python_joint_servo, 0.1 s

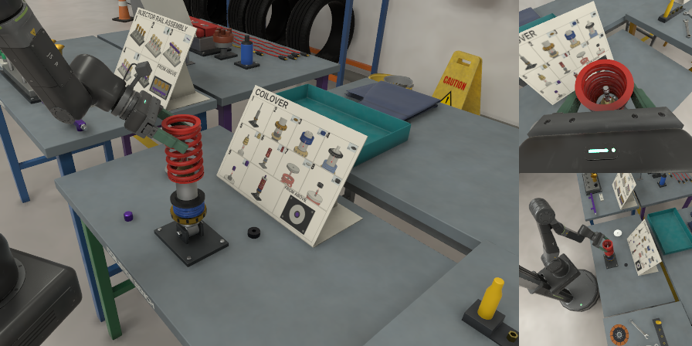R joints 6 29 125 -100 44 -32, 475 -185 289, 35 -72 -60, -90 -43 0, 82. Torso joints 482. Base. Camera -267 -629 724, 80 29 -52, 35 -94 2
arm.servo_j([0.103, 0.514, 2.181, -1.749, 0.767, -0.554])
arm.gripper.move(0.082)
torso.move(0.482)
base.move(0.000, 0.000, 0.000)

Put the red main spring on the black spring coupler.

arm.servo_j([0.128, 0.619, 2.200, -1.893, 0.787, -0.385])
arm.gripper.move(0.072)
